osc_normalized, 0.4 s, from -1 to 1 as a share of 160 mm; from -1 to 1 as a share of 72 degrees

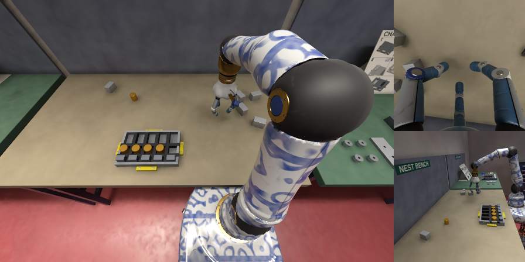R 452 46 954, -1 0 -100, 24 97 0, 48, tips 0 -32 146, 28 16 147, -28 16 147. Base. Head 0 55. Camera 12 151 1416, 57 0 -82, 0 -100 0

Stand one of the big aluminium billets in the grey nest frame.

[0.330, -0.490, -0.054, -0.001, 0.000, 0.069, 0.33, 0.000, 0.000, 0.000, 0.000, 0.000, 0.000, 0.000, 0.000, 0.000, 0.000, 0.000, 0.000, 0.000, 0.000]
